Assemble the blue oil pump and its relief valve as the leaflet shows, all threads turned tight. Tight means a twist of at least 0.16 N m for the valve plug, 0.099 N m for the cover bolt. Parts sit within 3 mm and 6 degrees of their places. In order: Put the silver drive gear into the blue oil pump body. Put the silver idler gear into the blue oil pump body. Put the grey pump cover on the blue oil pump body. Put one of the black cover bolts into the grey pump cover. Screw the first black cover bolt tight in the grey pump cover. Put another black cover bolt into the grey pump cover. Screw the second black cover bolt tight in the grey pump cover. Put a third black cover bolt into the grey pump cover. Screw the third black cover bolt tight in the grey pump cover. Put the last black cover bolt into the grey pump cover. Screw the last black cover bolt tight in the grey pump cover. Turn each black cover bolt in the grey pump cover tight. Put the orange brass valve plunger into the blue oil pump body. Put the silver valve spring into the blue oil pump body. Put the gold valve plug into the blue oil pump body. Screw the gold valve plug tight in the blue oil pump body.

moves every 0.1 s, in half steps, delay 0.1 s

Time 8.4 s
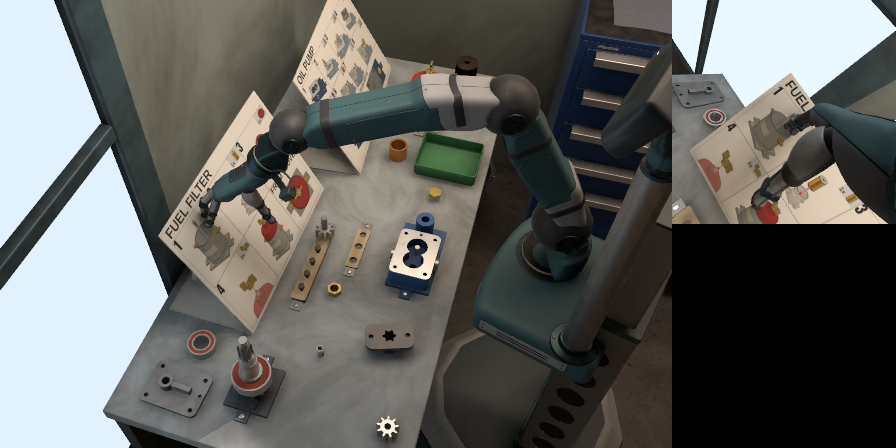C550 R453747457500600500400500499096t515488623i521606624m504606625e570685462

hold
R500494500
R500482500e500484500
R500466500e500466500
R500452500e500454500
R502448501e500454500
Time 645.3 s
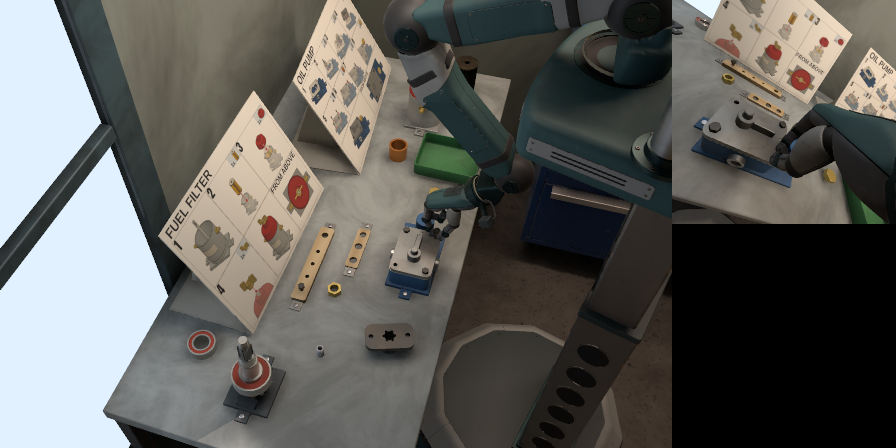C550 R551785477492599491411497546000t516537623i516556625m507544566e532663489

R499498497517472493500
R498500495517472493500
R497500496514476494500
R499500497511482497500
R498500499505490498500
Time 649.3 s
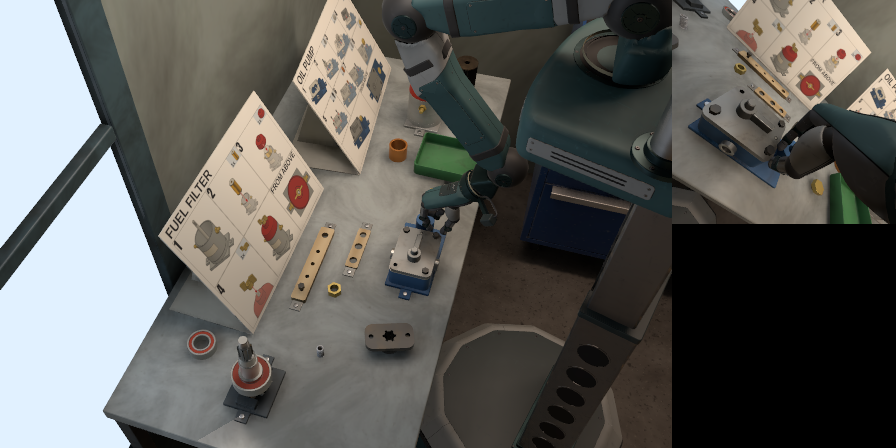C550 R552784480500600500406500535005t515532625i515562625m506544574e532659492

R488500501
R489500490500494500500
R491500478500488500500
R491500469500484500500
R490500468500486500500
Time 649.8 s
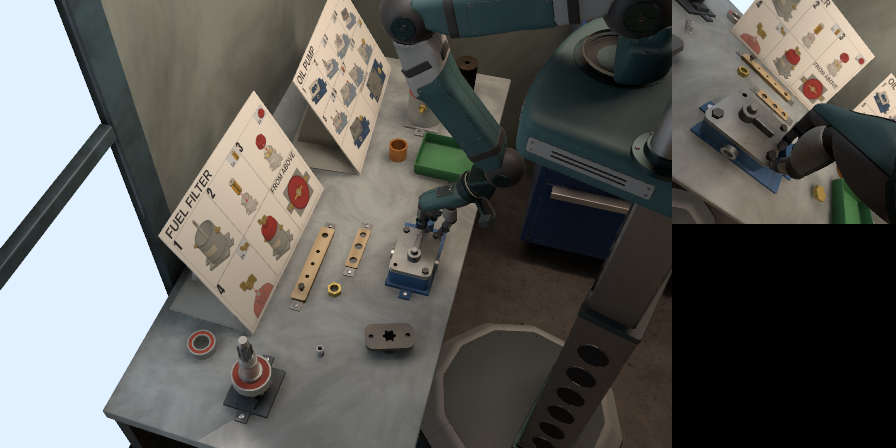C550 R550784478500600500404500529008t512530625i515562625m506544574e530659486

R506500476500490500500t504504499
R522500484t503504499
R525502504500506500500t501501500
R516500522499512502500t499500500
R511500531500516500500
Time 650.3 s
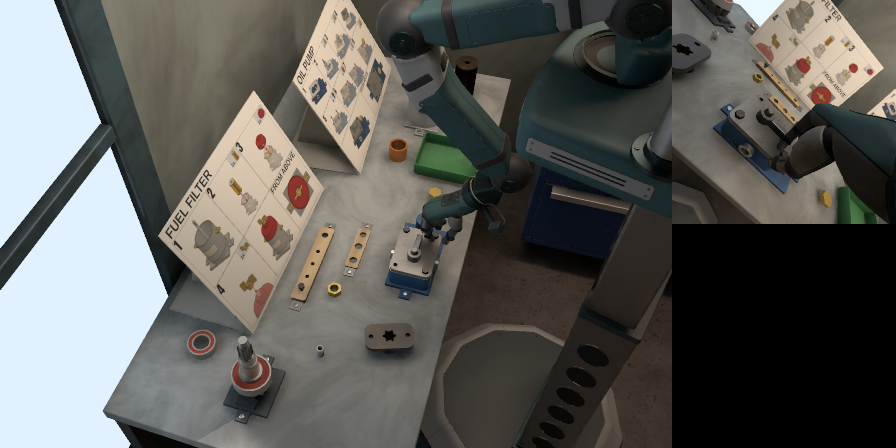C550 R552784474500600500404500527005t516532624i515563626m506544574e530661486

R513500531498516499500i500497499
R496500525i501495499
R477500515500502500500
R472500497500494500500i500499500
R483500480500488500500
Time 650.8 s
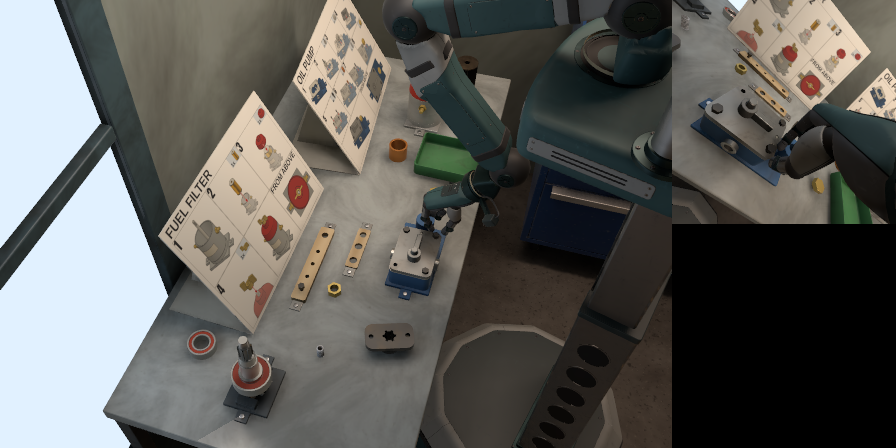C550 R550784480500600500406500534005t515533624i516561625m506544574e531659490

R491500470500484500500t501500500
R491500469500486500500
R506500476500490500500t505504500
R522500484t504504499
R525502504500504500500t501501500i500503501
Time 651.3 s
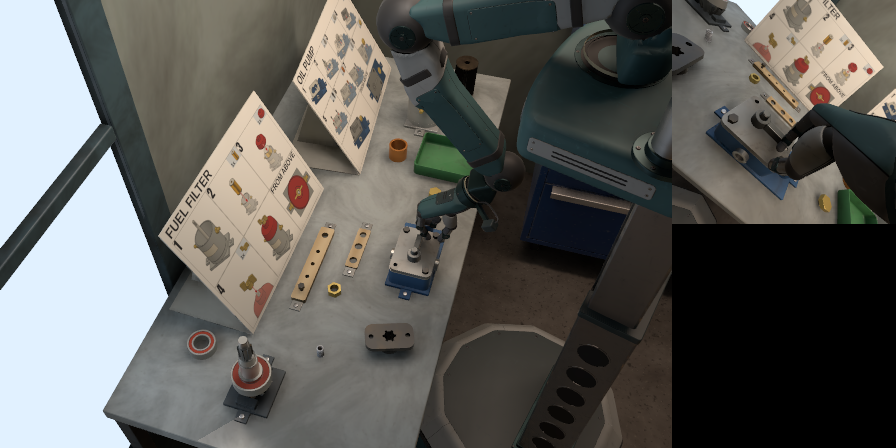C550 R549784474500600500403500524005t515531625i516559625m506544574e529659483

R516500522499512502500t499500500i500501500
R513500531500516500500
R516500531500516500500
R514500521500512500500i500495499
Ri500495499
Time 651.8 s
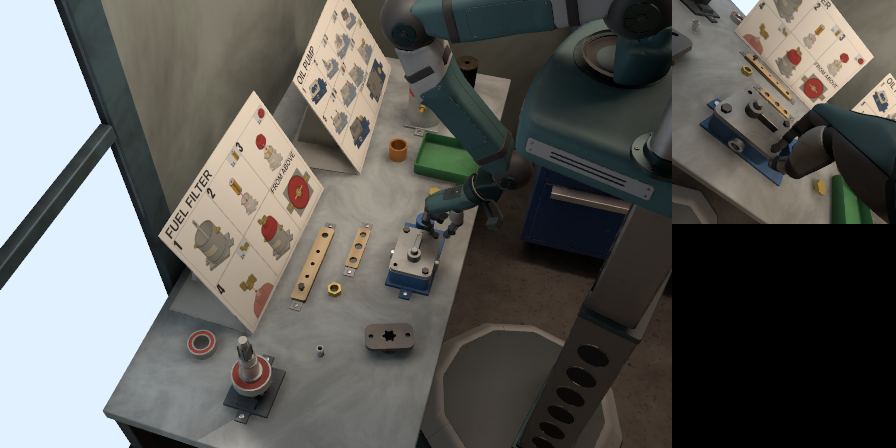C550 R554784479500600500406500534006t515532625i515563626m506544574e532661491

Ri500499500
hold
R497500501t500502500i500499500
R485500508t501506499i501495499m500500499
R471500508500498500500t500501500i500499500m499500500
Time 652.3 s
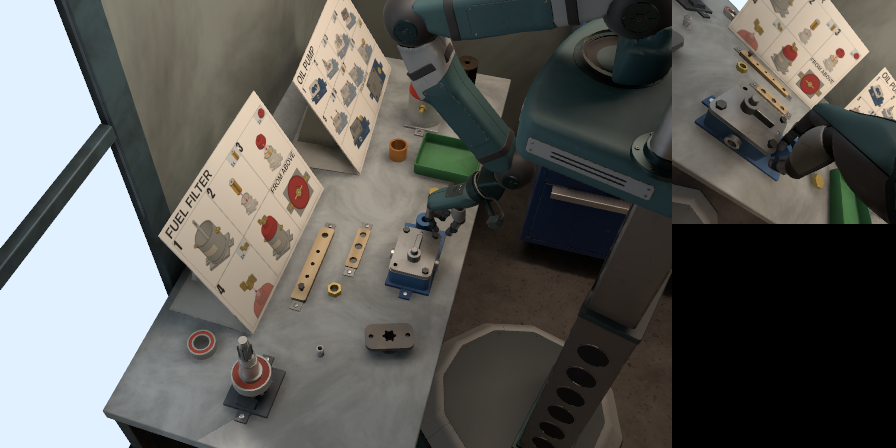C550 R554784479500600500406500535003t515533625i516560625m506544574e532661492

R469500482500486500500m500500501
R476500454500476500500m500500501
R499500454500480500500
R519500476500494500500t505505499
R528500516498512499500
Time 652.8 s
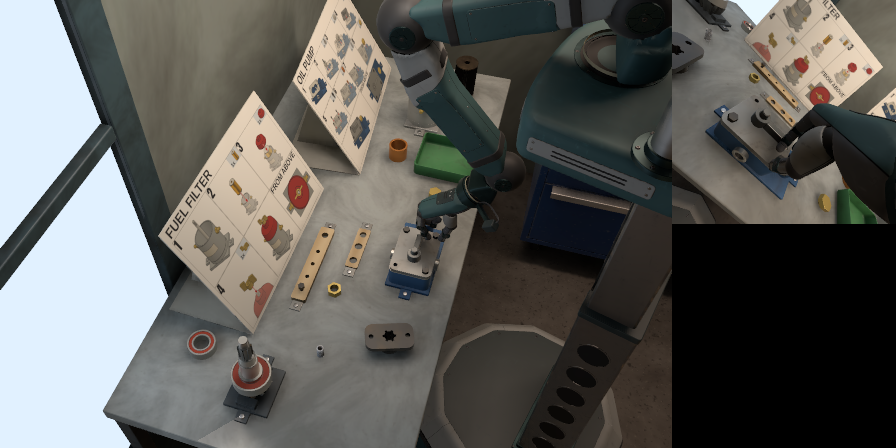C550 R550784474500600501403500524004t514532625i516558625m506544575e529659483

R523500548500526500500t500501500i500501500
R501500546500520500500
R484500523500506500500i500495499
R473500482500488500500
R477500452501476498500
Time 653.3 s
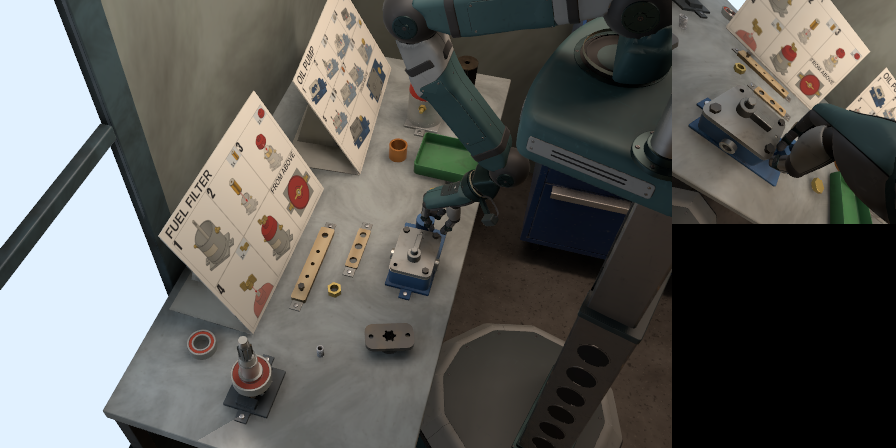C550 R551784480500600500406500534003t515534625i516560625m506544575e531659489

R501500455500480500500
R520498479t505505499i500501500
R529500517500512500500t502502499
R521500547500526500500i500501500
R501502546
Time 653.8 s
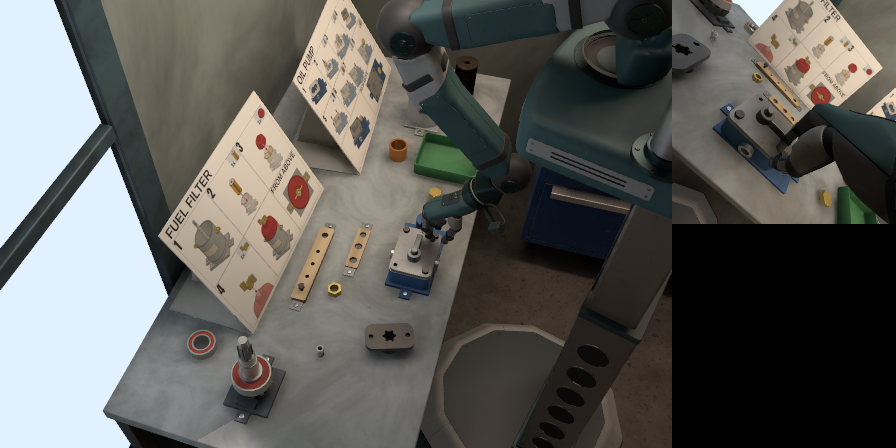C550 R552784476500600500404499529005t516534624i516564626m506544575e531661489

R484502523i500494499
R471500483500488500500i500498500
R477500452500476500500
R501498455500480500500t502501500
R520498479500494500500t504505500
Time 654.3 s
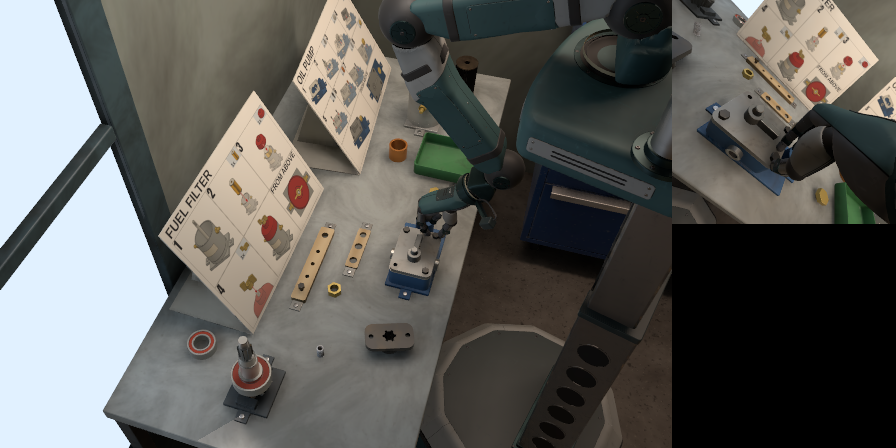C550 R549784474500600500403500525005t513531625i516558625m506544575e529659483

R529500517500512500500t501502500
R523500548500524500500i500501500
R501502546500520500500
R481502524500508500500i500494498
R471500483500488500500i500498499
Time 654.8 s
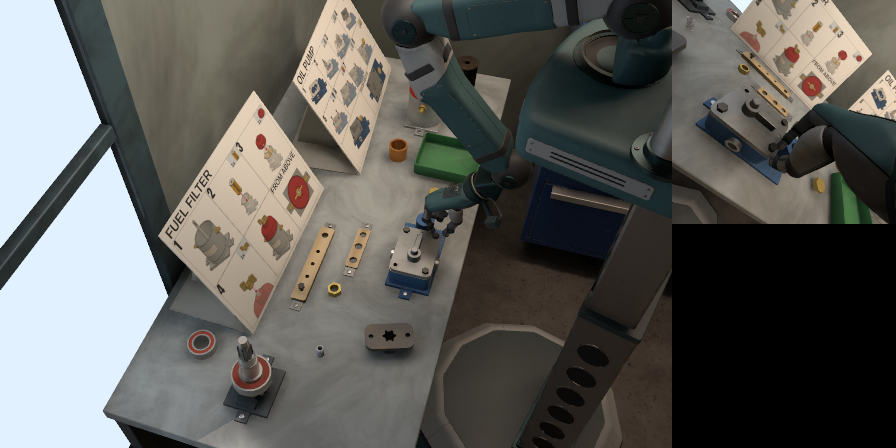C550 R553784480500600500406500534003t515534624i516561626m506544575e532660491

R477500452501476498500
R501500455500480500500
R522498480499494502500t505505499
R532500517500512500500i500502501
R524500546500524500500
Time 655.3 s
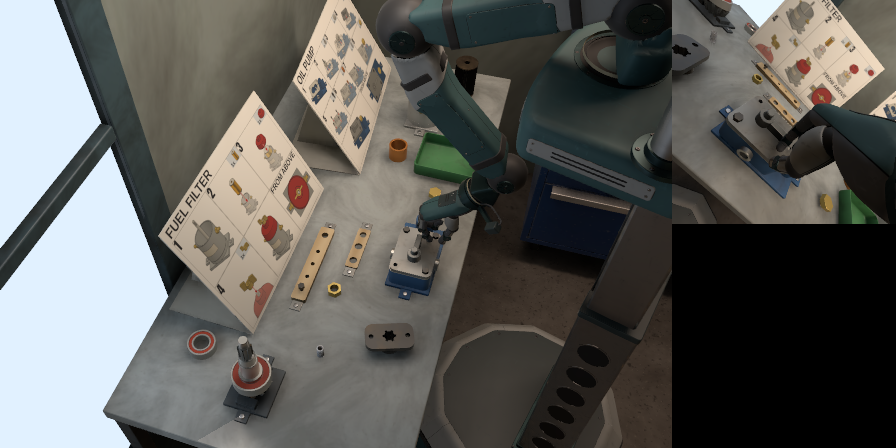C550 R552784473500600500403500525002t515534624i516559625m506544575e530661485

R501502546500520500500i499499500
R481502524500506500500
R470500484500488500500t500499500
R476500454501476498500
R501500455500480500500t502501500
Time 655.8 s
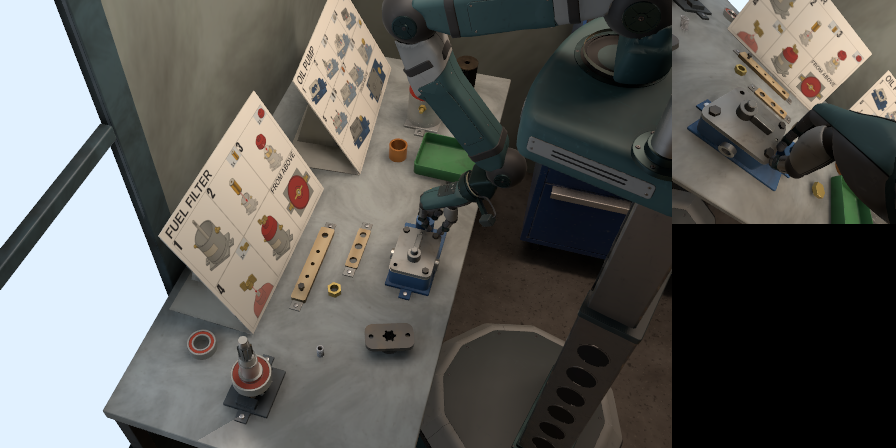C550 R549784477500600500404500529006t511530624i516560626m506544575e529659485

R523500478500494500500t505506500
R532500517500512500500t502503500
R524500546500526500500t500501500
R501500546498520499500
R481500524500506500500i500494498
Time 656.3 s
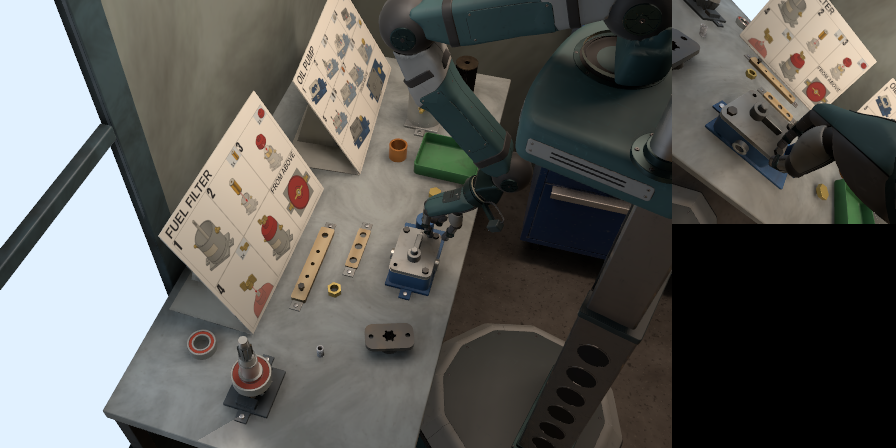C550 R553784477500600500405500531005t516534624i515565627m506544575e531661489

R470500484500488500500i500498499
R475500453500476500500
R501500455500480500500
R523500478500494500500t506505499
R532502517500512500500i500502501
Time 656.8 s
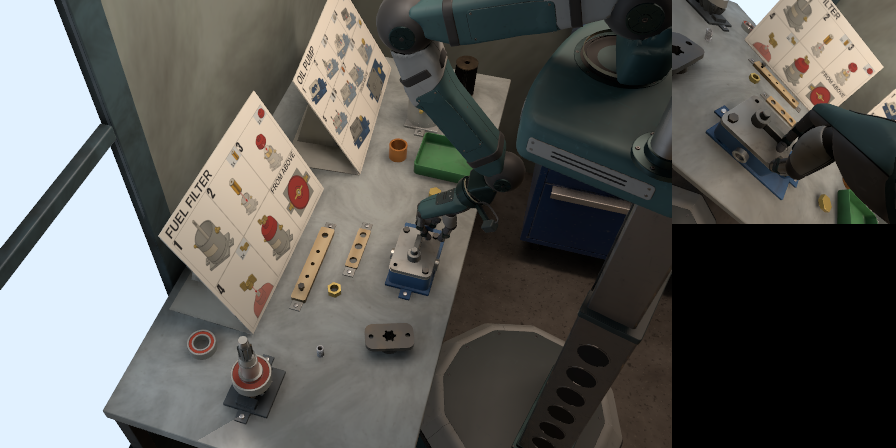C550 R549784474500600500403500524004t513532625i516558625m506544575e529659483

R524500546500524500500t501501500
R501500546500520500500
R480500526500506500500i500494498
R470500484500488500500i500497499
R475500453500476500500i500499500
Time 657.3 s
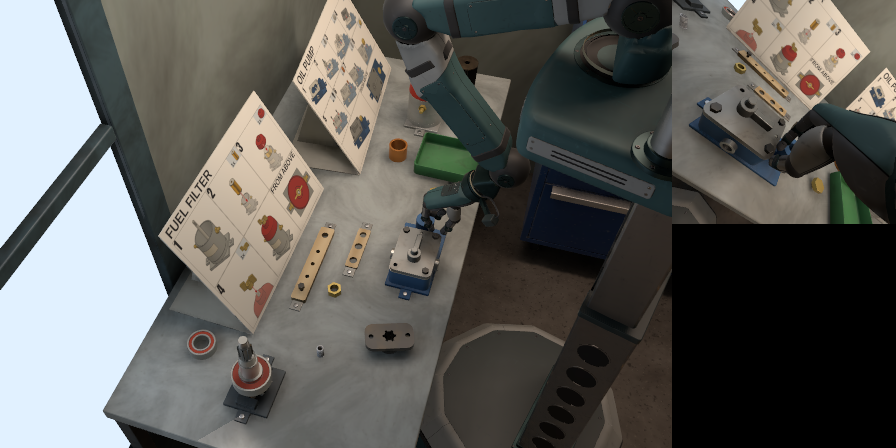C550 R550784480500600500406500534002t516534624i516560625m506544575e531659489

R501500455500480500500t502501500
R523500478500494500500t506505499i500501500
R532502517498512499500
R524500546500526500500t500501500
R501500546500520500500t499500500i499499500
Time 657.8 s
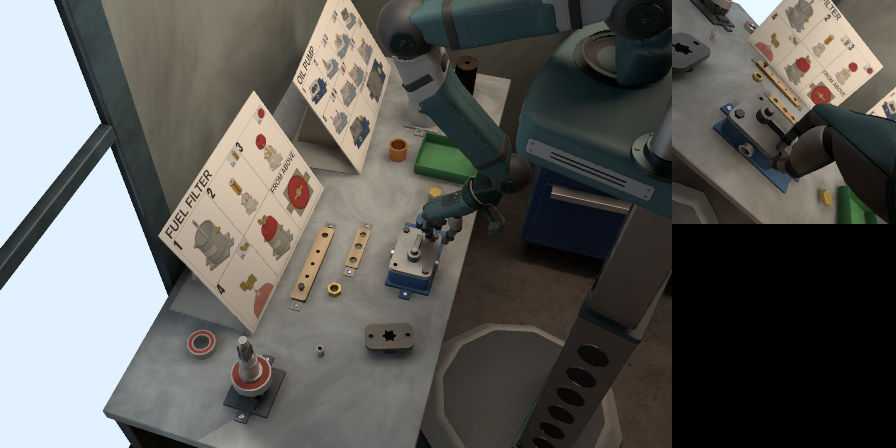C550 R552784476500600500404500529005t516534624i516564626m506544575e531661489

R481502524500506500500i499494499
R468500483500488500500i500498500
R475500453500476500500
R502498456500480500500
R523500478500492500500t507506500
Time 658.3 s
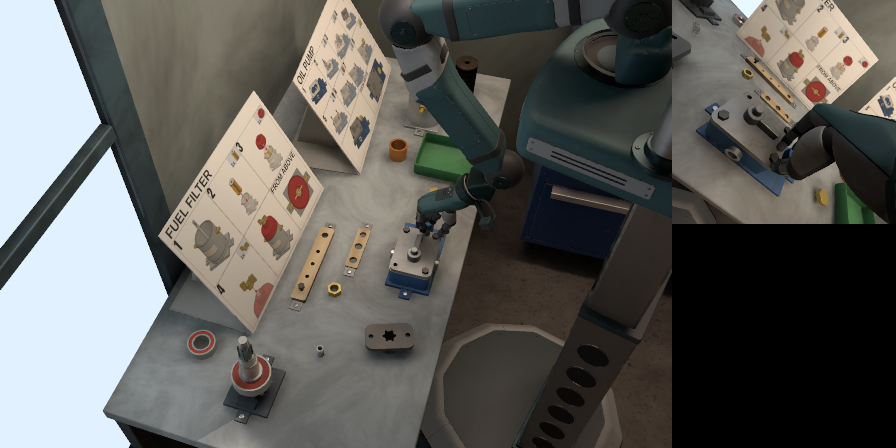C550 R549784476500600500404500527008t509529625i516560626m506544575e529659485

R530502516500512500500
R526500545500526500500t501501500
R520500540500522500500
Rt499499500i500494499
R503500504i500497499
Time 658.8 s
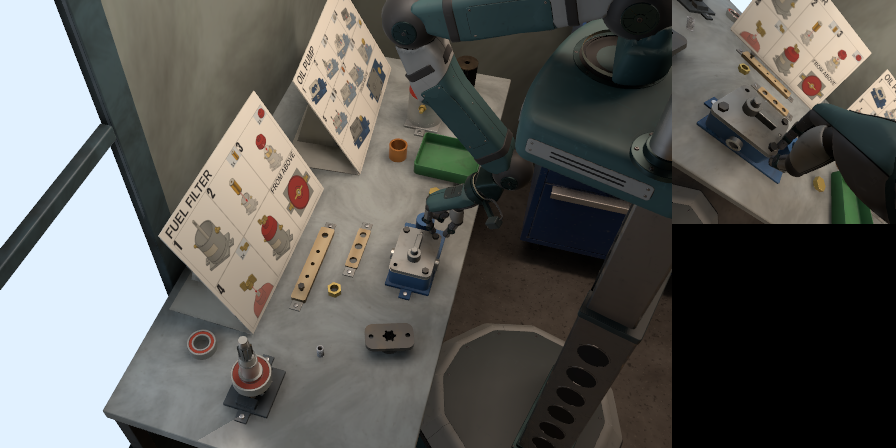C550 R555784479500600500406500535003t516534625i516561626m506544575e532662492

Ri500499500
hold
Ri500501500
hold
R500500500
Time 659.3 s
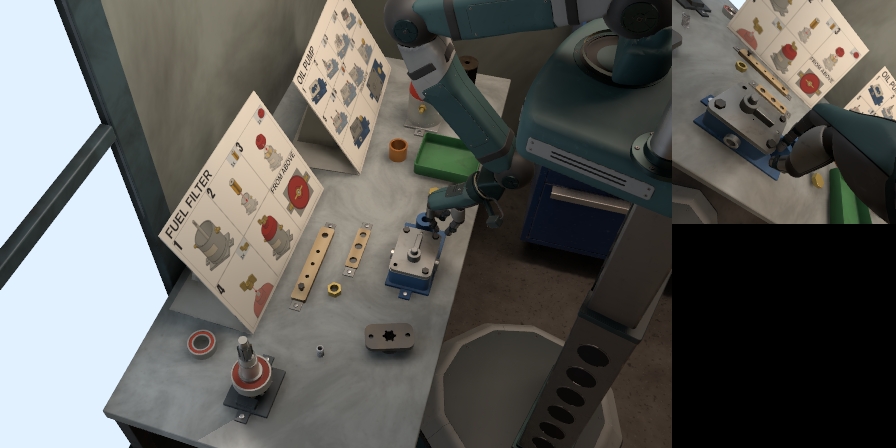C550 R554784480500600500407500535003t515534625i516559626m506544575e532662492

hold
hold
R483500507
R468500506500496500500
R465500480500486500500
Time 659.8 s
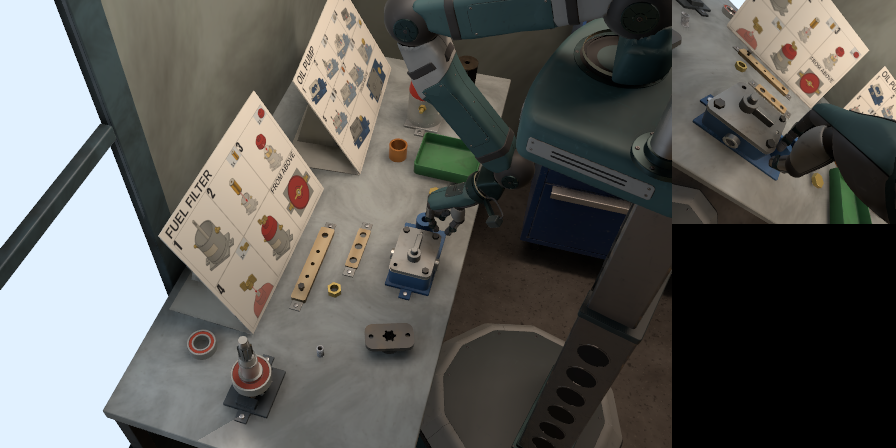C550 R553785480500600500407500536003t515534625i516560625m506544575e532661492

R476500454500476500500
R503498454500480500500
R524500476500494500500t507505499
R530502516498512499500
R524500546500524500500t501501499
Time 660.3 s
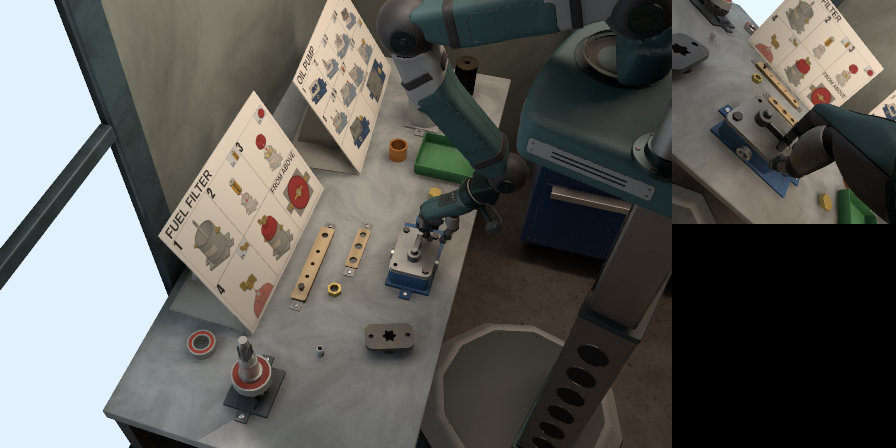C550 R552785474500600501403500525003t515533624i516559625m506544575e530661485

R501500546500520500500t499500500
R481502524500506500500i500495499
R468500483500488500500
R475500453501476498500
R502500456500480500500t502501500
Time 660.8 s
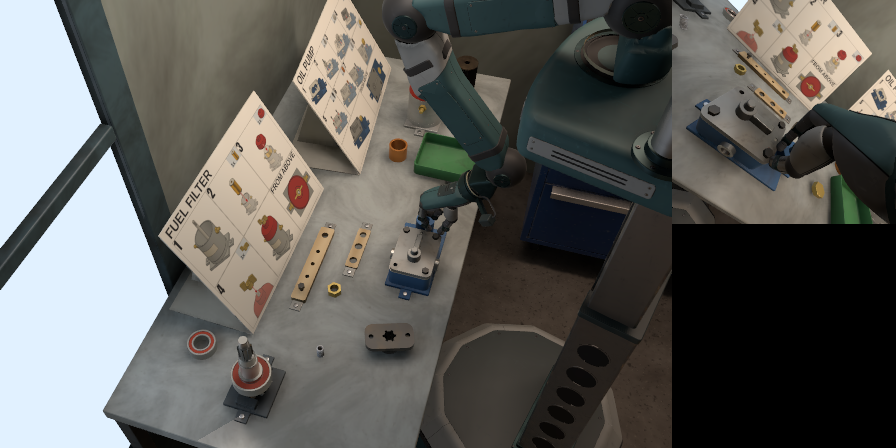C550 R549784478500600500404500529005t510531624i516560625m506544575e529659486

R524502479500494500500t507505500
R532502517500512500500
R522500545500524500500t501501500
R502500544498520499500
R481502524498508499500
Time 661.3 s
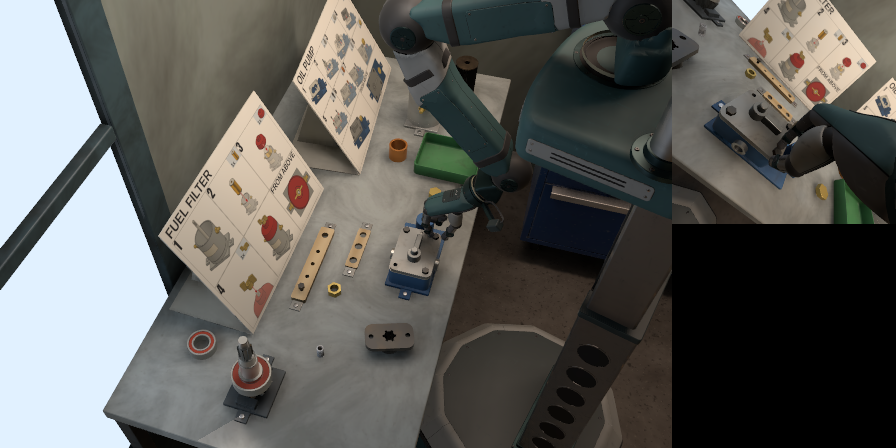C550 R553784479500600501406500533004t516534625i516562626m506544575e532661491

R475500496500494500500
R482500477502488501500
R488500471500484500500
R492500471500486500500
R507502474500490500500t507503500
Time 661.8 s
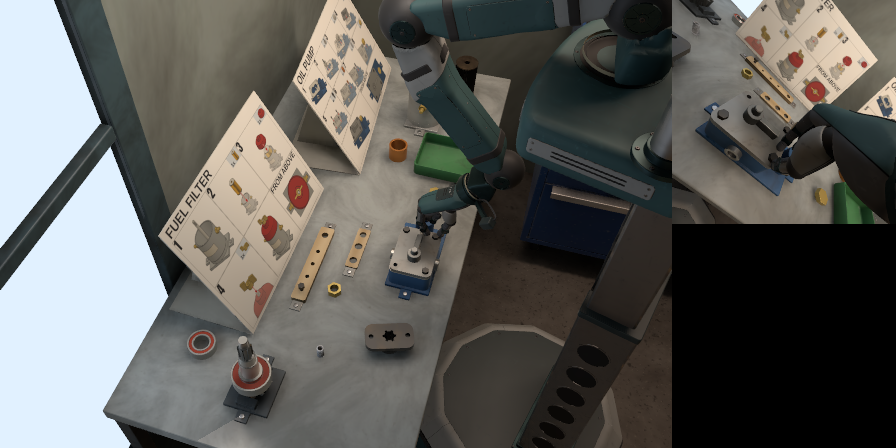C550 R549784476501600500404500527006t510530625i516560625m506544575e529658485

R523504482t507505499
R526502502500506500500t502502499
R518498523499514502500t499500500i500501500
R513500531500516500500
R514506534499516497500
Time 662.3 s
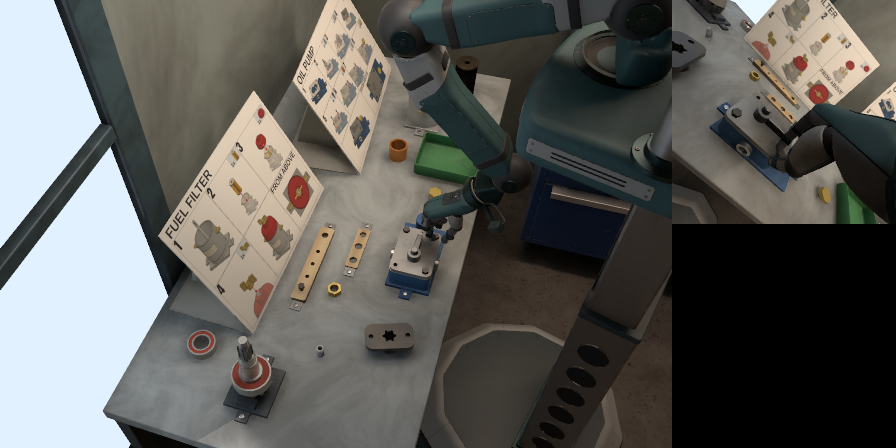C550 R552784475499600500404499529003t516534624i517561625m506544575e531661488

R496508529i498500500
R476506517
R474500498500494500500
R483498480500488500500
R490498472500484500500i500500501
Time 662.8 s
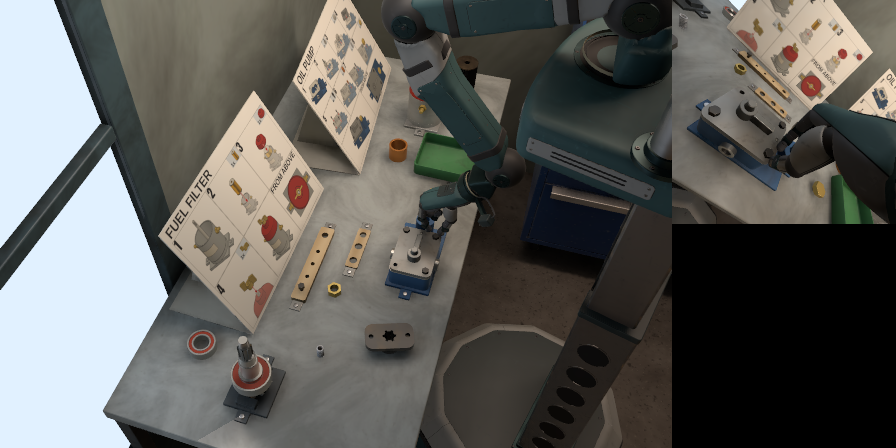C550 R550785479500600500405500532005t513532625i516560625m506544575e530659489

R491500470500486500500t504503499i500499500
R507502474500490500500t504505499i500499500
R523502482t504506499
R526500502500504500500t501502500i500502500
R518500523499512502500t499500500
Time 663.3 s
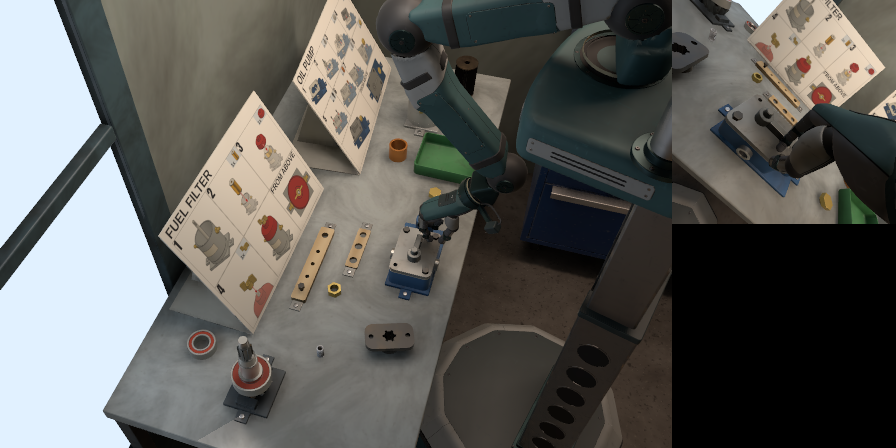C550 R552785473501600500403501524001t516535624i516559626m506544575e529661484

R513500531500516500500t499499500
R514504534499516497500t499499500
R496508529499512497500i499500500
R475506518500504500500i499500500
R475500496502494501500
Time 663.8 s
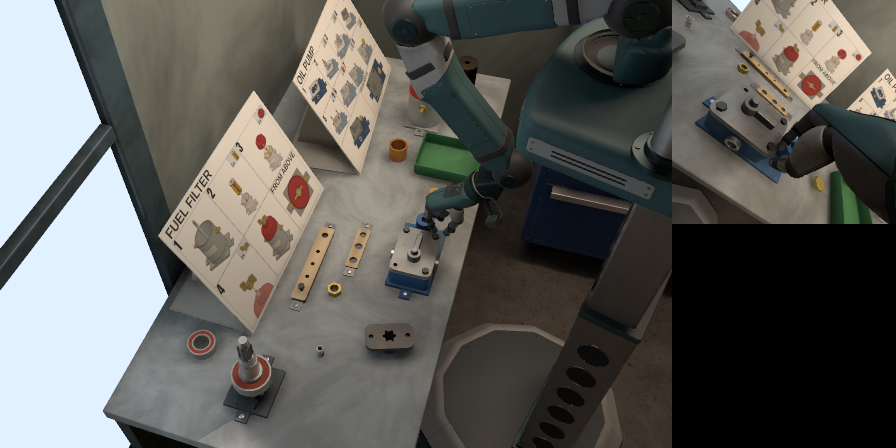C550 R552785480500600500406500535003t515534624i516560625m506544575e532660491

R484498478500488500500
R490500472500486500500
R491500470500486500500t505501500
R507502474500490500500t506503500
R523502482t506505499
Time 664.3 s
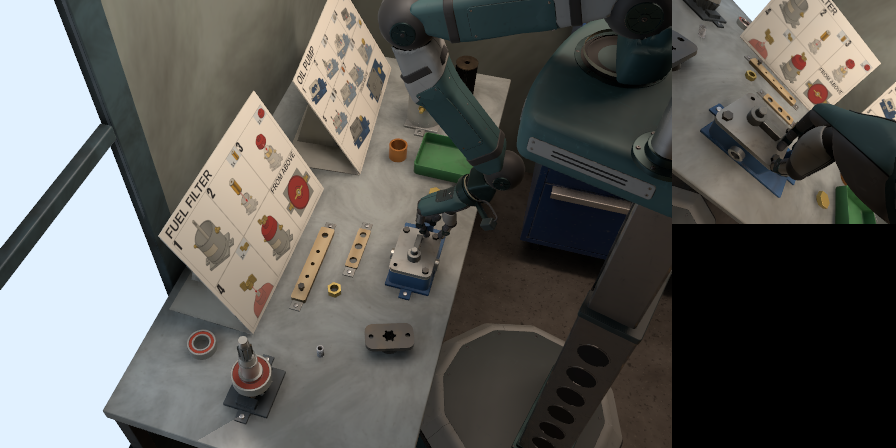C550 R549784475500600500403500525004t513531625i516558625m506544575e529659483

R526502502500504500500t502502500
R516500522500512500500t499500500
R513500531500516500500
R514504534498516499500
R499508529499512497500
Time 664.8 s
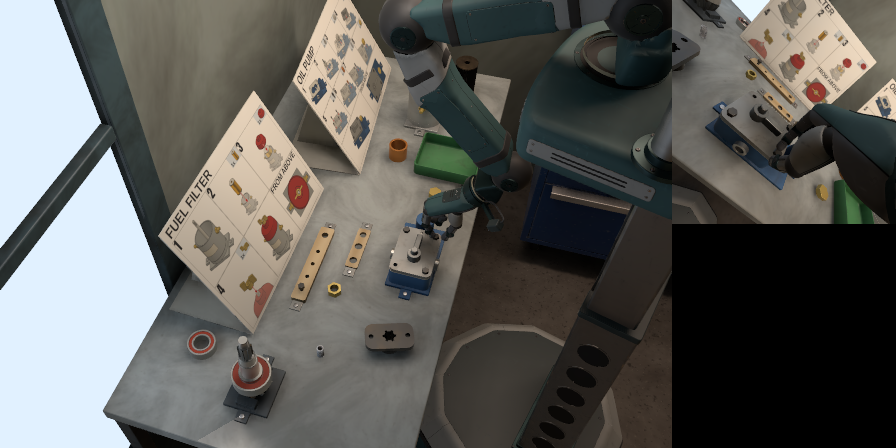C550 R553784477500600501405499531003t515534624i516560625m506544575e531661490

R475506518500504500500
R472500497500494500500
R483498480500488500500
R490498472500484500500
R491500469500486500500t505502500
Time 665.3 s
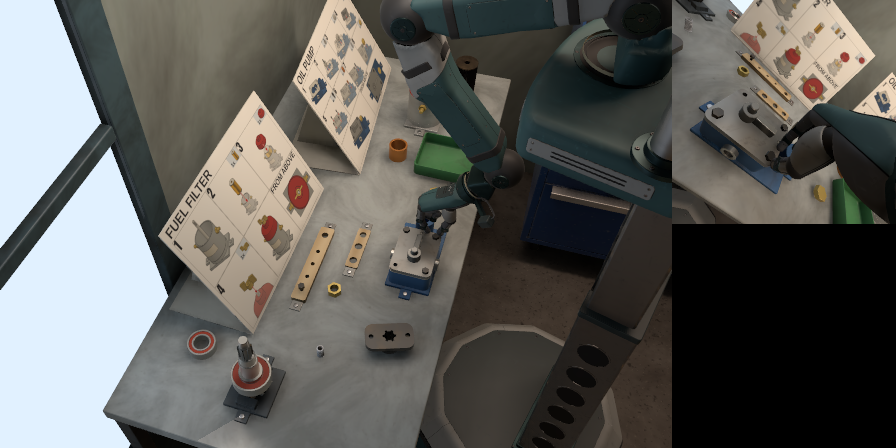C550 R550785478500600500405500531004t511532624i516560625m506544575e530659489

R507502474500490500500t506504500
R522502484
R526502502500504500500t501502500
R517500520500512500500t499500500
R514500530500516500500
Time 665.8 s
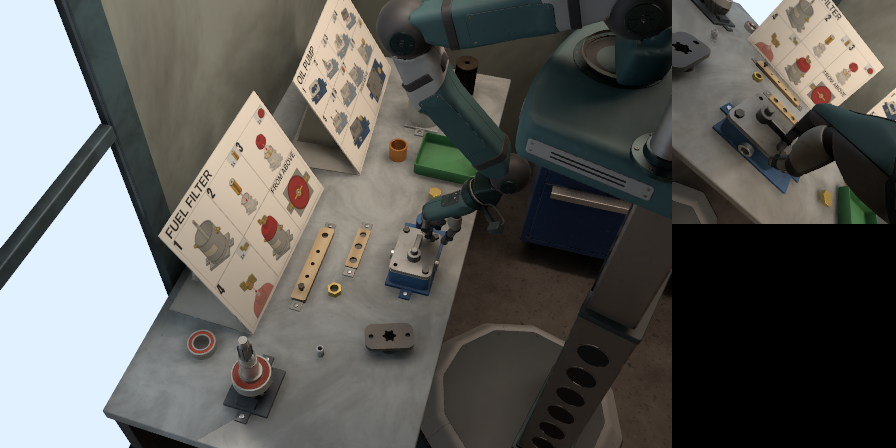C550 R552784474500600501403500526002t516535625i516560625m506544575e530661485

R517504533498518499500
R515508523
R506506510501504498500
Ri500499500
hold
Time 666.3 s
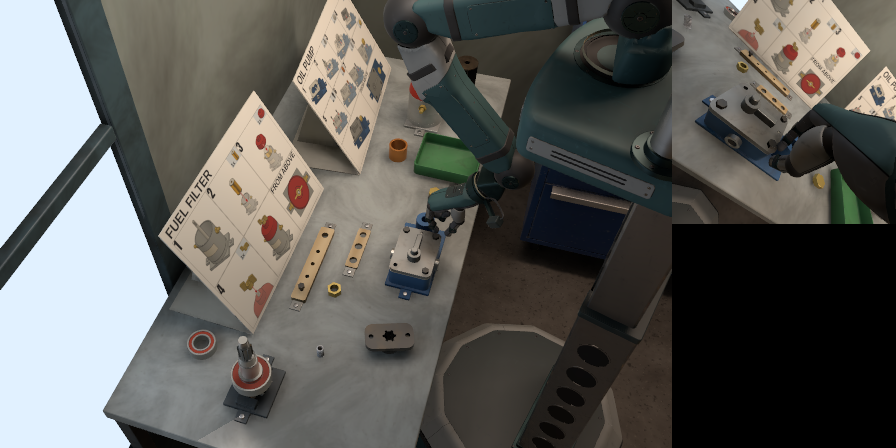C550 R554785479500600500406500535003t515534625i516560625m506544575e532662491

R501496503t500494500i500505500
R501480503
R498462499
R487456495503496506500
R474460489506490514500
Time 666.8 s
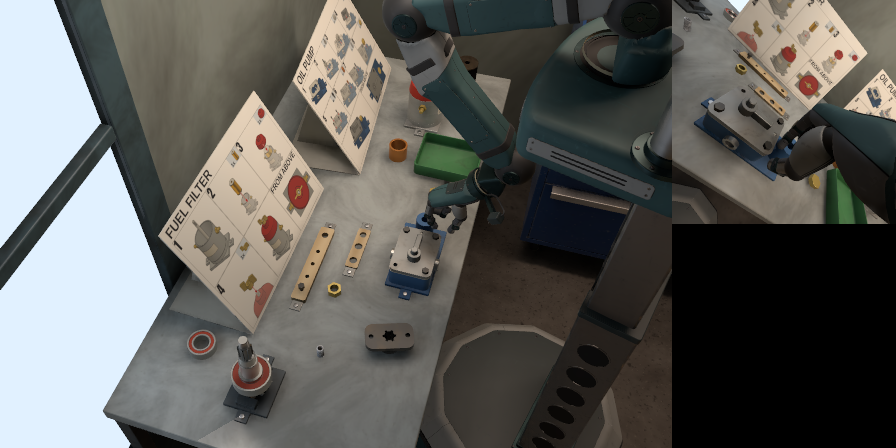C550 R554779479500600501406500534010t515529625i516565625m506544575e531657491

R459476483509484522500
R448494478510480528500
R443508475511480531500
R440510473512480533500
R435512473511480535500
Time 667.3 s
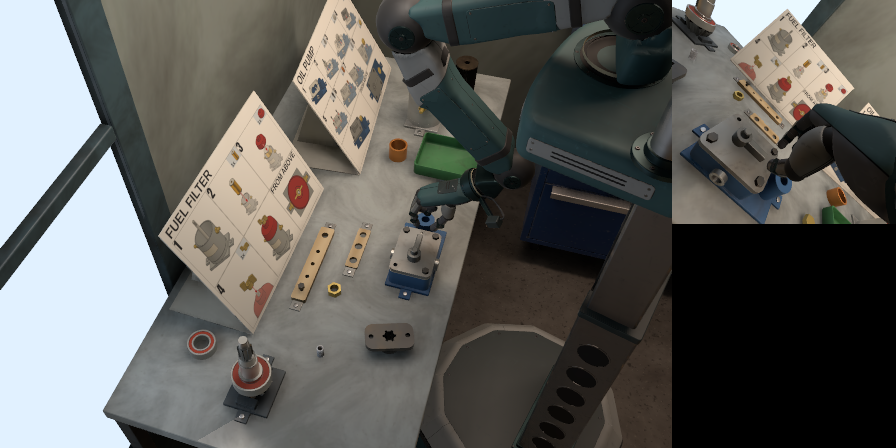C550 R541776475478597507405477519011t515528625i516565625m506544575e529662480

R432514471509480534500
R418516467508480529500
R404516464509480522500
R396516462506480510500
R394516461506482497500
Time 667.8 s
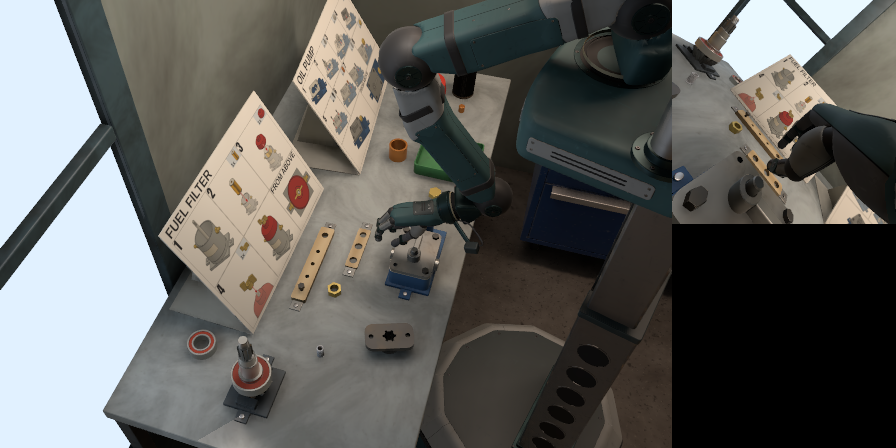C550 R519780467453588509412453500011t515528625i516565625m506544575e529667468

R393516463505484482500
R399516465504486471500
R407514467503488463500
R412512470504490462500
R415514472505490460500
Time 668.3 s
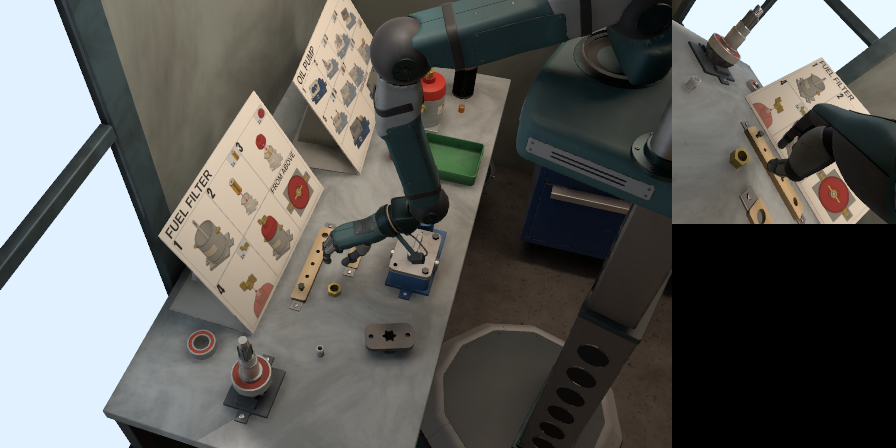C550 R494785458471595508405473487011t515528625i516565625m506544575e525653461

R422518473506490463500
R441526479504492471500
R466536487502496483500
R486538493500498491500
R496532498
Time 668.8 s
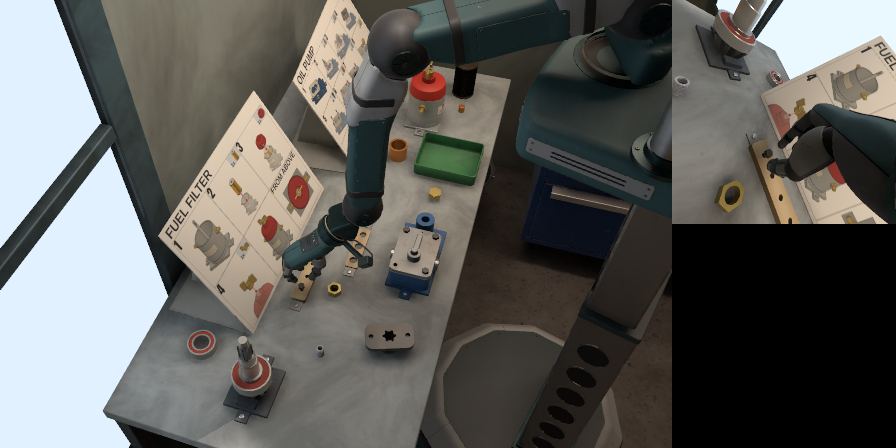C550 R480792453495599511402497480011t515528625i516565625m506544575e525654458

R501520498
hold
R500500500
hold
hold
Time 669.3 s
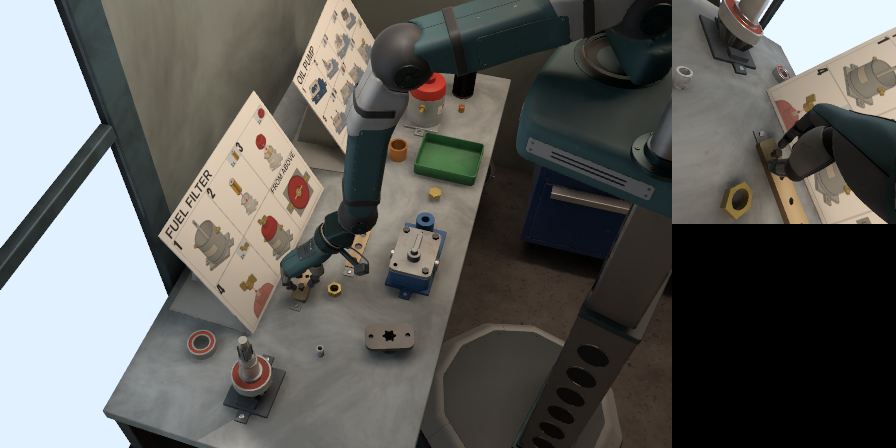C550 R480795453496599510402498480011t515528625i516565625m506544575e526656458

hold
hold
R499500497
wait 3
Rt500506500i500496500
hold
Rt500506500i500496500
